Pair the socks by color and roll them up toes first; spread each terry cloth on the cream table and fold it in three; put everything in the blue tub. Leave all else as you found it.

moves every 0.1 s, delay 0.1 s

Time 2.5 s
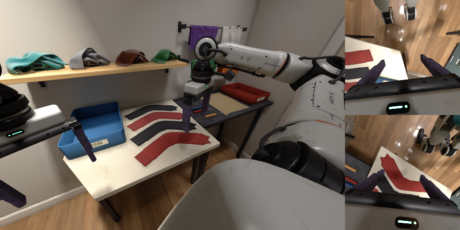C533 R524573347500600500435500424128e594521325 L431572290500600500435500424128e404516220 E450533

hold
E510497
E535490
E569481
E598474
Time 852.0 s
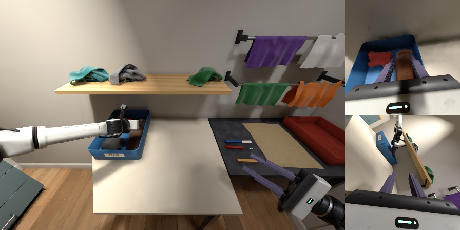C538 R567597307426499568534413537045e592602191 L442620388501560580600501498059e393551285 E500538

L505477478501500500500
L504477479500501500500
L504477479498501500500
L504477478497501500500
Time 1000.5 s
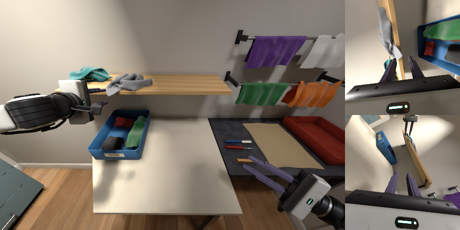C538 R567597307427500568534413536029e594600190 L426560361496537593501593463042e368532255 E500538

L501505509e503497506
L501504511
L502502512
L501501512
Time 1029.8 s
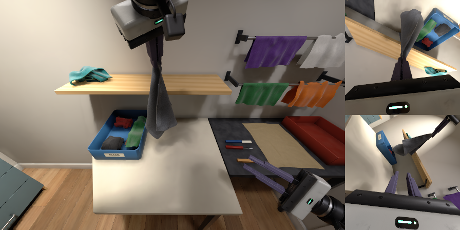C538 R567597307427500568534413536029e594600190 L487524347492572569418535454003e422488279 E500538

L500500499502489486500
L500500499501488486500
L499500499501488485500
L499500499501489485500
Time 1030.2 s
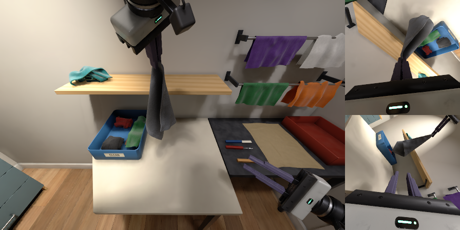C538 R567597307427500568534413536029e594600190 L487524347495572569437551442003e420489279 E500538

L499500499501489486500
L500500499501489486500
L500500499501489486500e494499497
L499500498501488486500
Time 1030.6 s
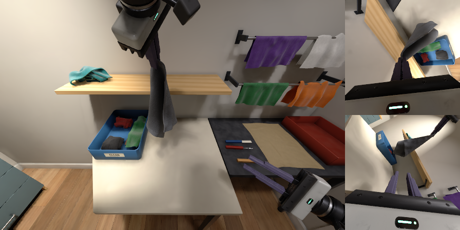C538 R567597307427500568534413536029e594600190 L487524346500572570460564434003e417490279 E500538

L499500498501488486500
L500501499500488487500
L500501499499488487500
L500501499499488487500
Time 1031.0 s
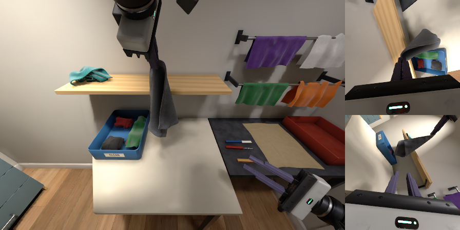C538 R567597307427500568534413536029e594600190 L487524345501571570487570429003e415490279 E500538

L499501499500488486500
L499500499500488486500
L499500498499488487500
L500500498499488487500
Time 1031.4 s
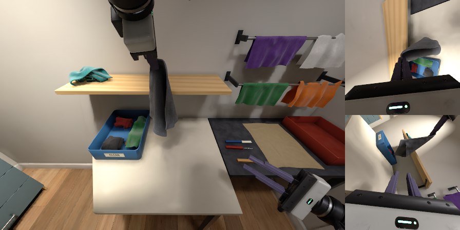C538 R567597307427500568534413536029e594600190 L486524345504571570515569429003e413491279 E500538

L499500499499488487500
L499501499499488487500
L499501499499487486500
L499500499500487486500
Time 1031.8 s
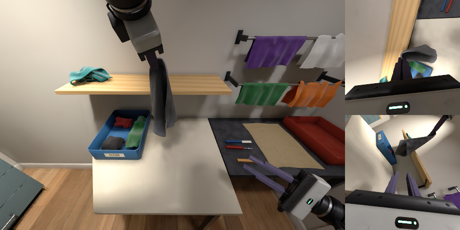C538 R567597307427500568534413536029e594600190 L486525344505572569541562433003e412492279 E500538

L500500499500488487500
L500501499499488487500
L500501499499488487500
L500501499499488487500
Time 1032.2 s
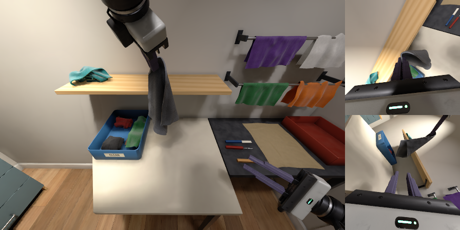C538 R567597307427500568534413536029e594600190 L486525344506571570564551443003e410493279 E500538

L499500499499487487500
L499500499499487487500e498498498
L500500499499487487500
L500500499499487487500
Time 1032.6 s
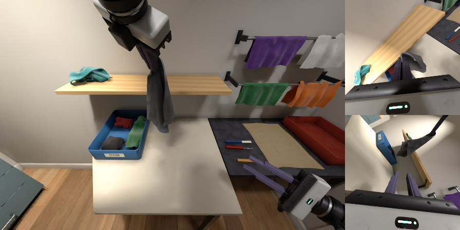C538 R567597307427500568534413536029e594600190 L486525343507571570583535456003e410493279 E500538

L499501499499487487500
L499501499499487487500
L500501499498488487500
L500500499498488488500
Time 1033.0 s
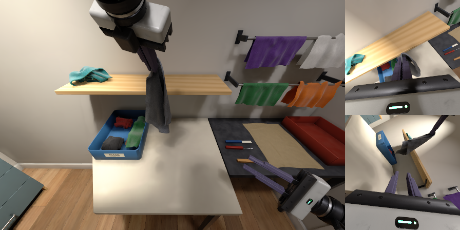C538 R567597307427500568534413536029e594600190 L485526343507571570595517473003e409493279 E500538

L499500499499487488500
L500500499499487487500
L500500499499487487500
L499501499499487487500
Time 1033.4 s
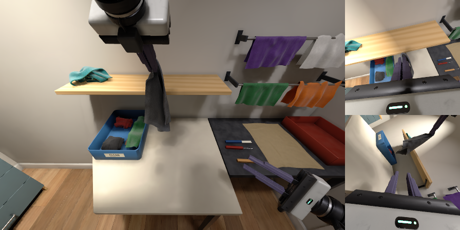C538 R567597307427500568534413536029e594600190 L485526343507571570600497492003e409494279 E500538

L499501499499487488500
L500500499499487488500
L500500499499488488500
L500501499499490490500
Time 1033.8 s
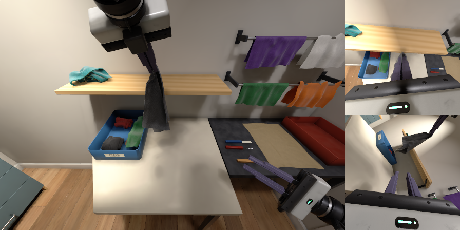C538 R567597307427500568534413536029e594600190 L485526342507571570597479512003e409494279 E500538

L500500500499492493500e500498498
L500500500499496496500
hold
hold
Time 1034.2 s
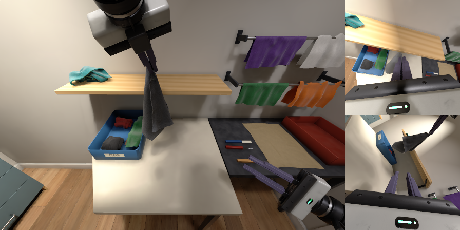C538 R567597307427500568534413536029e594600190 L485526342507571570593470521003e409494279 E500538

hold
hold
hold
hold
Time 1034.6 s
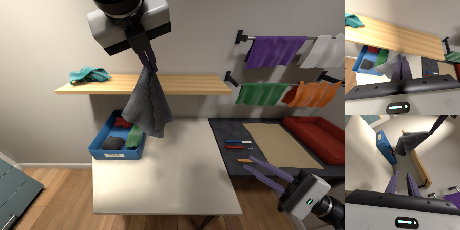C538 R567597307427500568534413536029e594600190 L485526342507571570593470521003e408494279 E500538

hold
hold
hold
hold
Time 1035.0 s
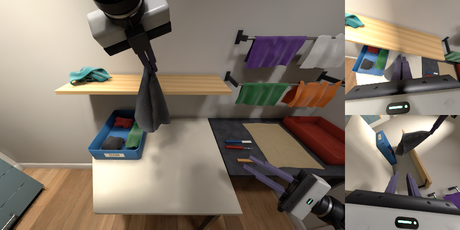C538 R567597307427500568534413536029e594600190 L485526342507571570593470521003e409494279 E500538

hold
hold
hold
hold
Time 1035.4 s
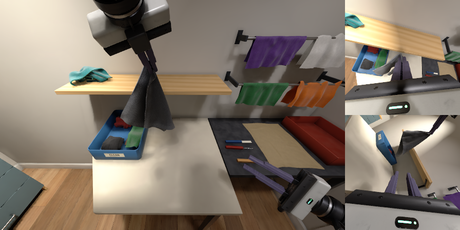C538 R567597307427500568534413536029e594600190 L485526342507571570593470521003e409494279 E500538

hold
hold
hold
hold
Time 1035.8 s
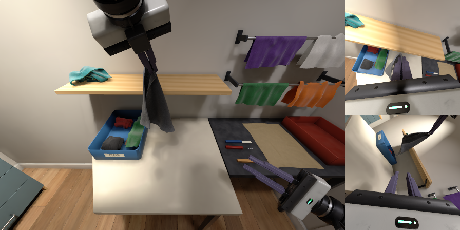C538 R567597307427500568534413536029e594600190 L485526342507571570593470521003e409494279 E500538

hold
hold
hold
hold
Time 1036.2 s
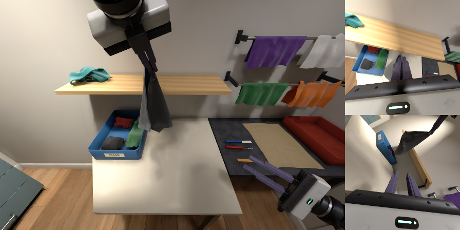C538 R567597307427500568534413536029e594600190 L485526342507571570593470521003e409494279 E500538

hold
hold
hold
hold
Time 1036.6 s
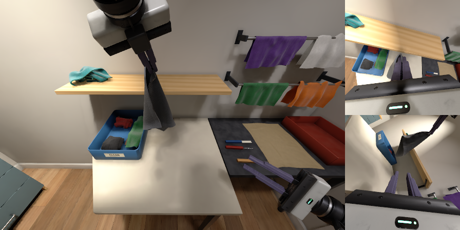C538 R567597307427500568534413536029e594600190 L485526342507571570593470521003e409494279 E500538

hold
hold
hold
hold
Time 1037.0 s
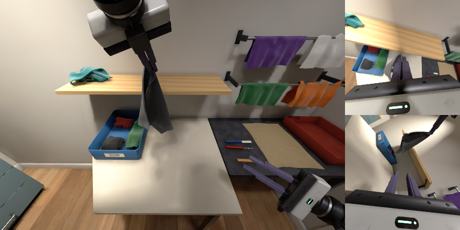C538 R567597307427500568534413536029e594600190 L485526342507571570593470521003e409494279 E500538

hold
hold
hold
hold
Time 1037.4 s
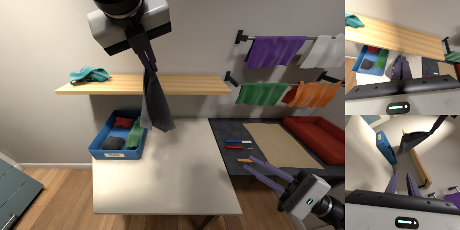C538 R567597307427500568534413536029e594600190 L485526342507571570593470521003e409494279 E500538

hold
hold
hold
hold
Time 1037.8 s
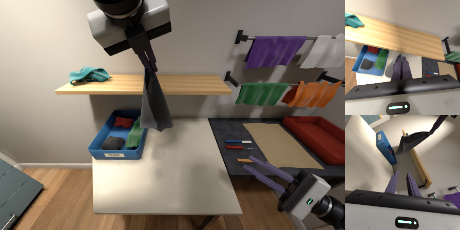C538 R567597307427500568534413536029e594600190 L485526342507571570593470521003e409494279 E500538

hold
hold
hold
hold
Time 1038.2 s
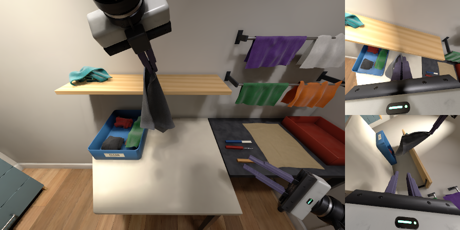C538 R567597307427500568534413536029e594600190 L485526342507571570593470521003e409494279 E500538

hold
hold
hold
hold
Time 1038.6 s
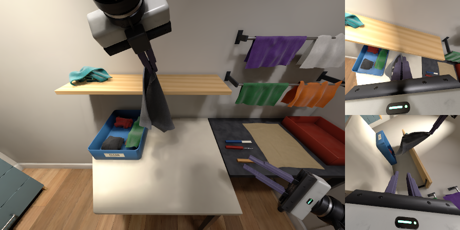C538 R567597307427500568534413536029e594600190 L485526342507571570593470521003e409494279 E500538

hold
hold
hold
hold
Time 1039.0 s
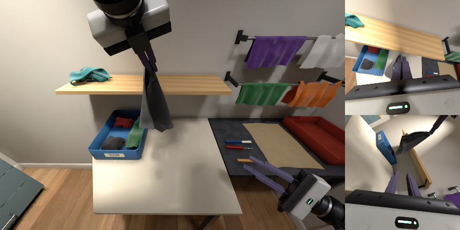C538 R567597307427500568534413536029e594600190 L485526342507571570593470521003e409494279 E500538

hold
hold
hold
hold
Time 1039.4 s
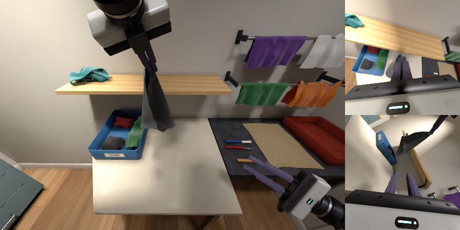C538 R567597307427500568534413536029e594600190 L485526342507571570593470521003e409494279 E500538

hold
hold
hold
hold
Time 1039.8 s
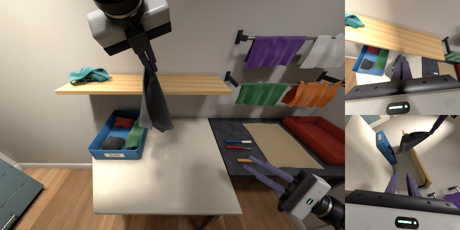C538 R567597307427500568534413536029e594600190 L485526342507571570593470521003e409494279 E500538

hold
hold
hold
hold
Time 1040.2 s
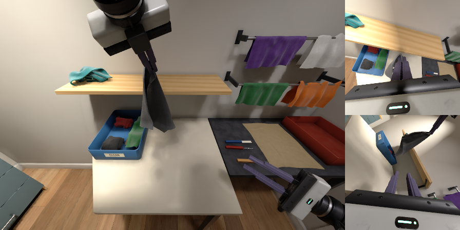C538 R567597307427500568534413536029e594600190 L485526342507571570593470521003e409494279 E500538

hold
hold
hold
hold
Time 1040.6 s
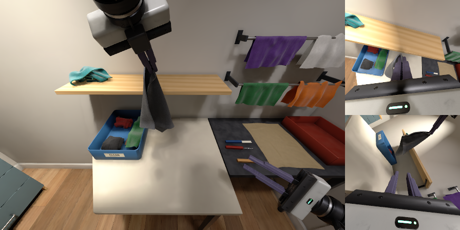C538 R567597307427500568534413536029e594600190 L485526342507571570593470521003e409494279 E500538

hold
R494497502497499502507 L501500502500499500500
R486494504495498505500 L502500504500498500500
R479490505492498507500 L504500506500497500500
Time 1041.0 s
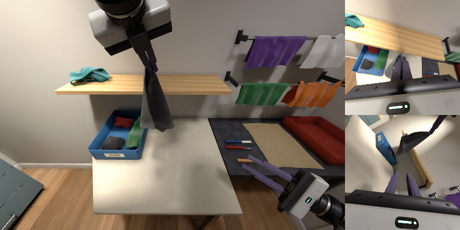C538 R565596308426500567536415539029e595600190 L485526343507571570593470522003e409494279 E500538

R474487507490498508500 L504500508501496499500
R471486507489498509500 L504500508501495499500
R471487507489498509500 L504500508500495500500
R471487508490498509500 L504499507500496500500
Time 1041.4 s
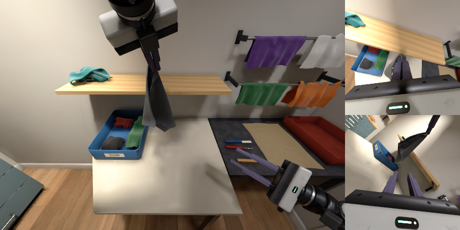C538 R554591311424500565544427553036e598599192 L487526346503571570591470527003e413493280 E500538

R471487508490498509500 L504500507500496500500
R471487507489498509500 L503500506500496500500
R471487507489498509500 L502500505501496500500
R471487507490498509500e516495520 L502499504501496500500
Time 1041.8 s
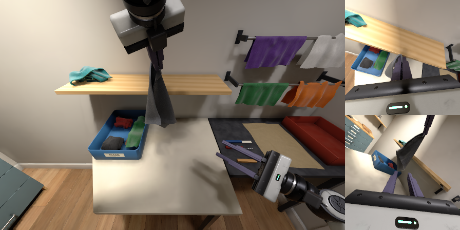C538 R541585315422500562552444565036e604598198 L489526349498571570590470533003e418492282 E500538

R470488507490498509500 L501499504500496500500
R470489508490498509500 L501500503
R471489508490498509500 L502500503500498500500
R471488507490498508500 L501500503
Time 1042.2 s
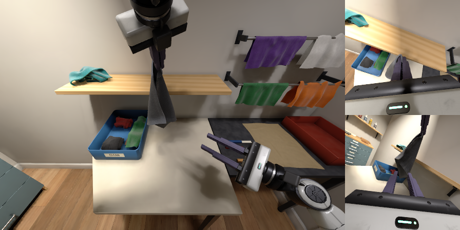C538 R527580318420498560556462574036e610596209 L489526350495571570588470536003e421491282 E500538

R470488507490498508500 L501500503500499500500
R470489508491498508500 L501500503500499500500
R470490508491498508500e491509530 L501500502500498500500
R470490508490498508500e477519525 L501500501
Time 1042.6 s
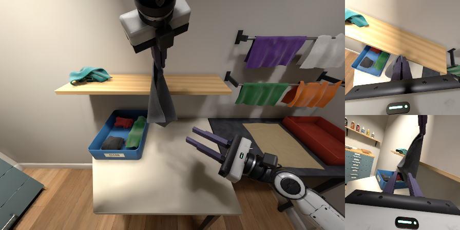C538 R514575321418496558557480580036e614594223 L490526352494571570588470538003e423491283 E500538

R471490508490499508500e468524521
R476492506492499506500e471520515 L500500501500499499500
R483494504494499504500
R491497502 L500500500500499500500
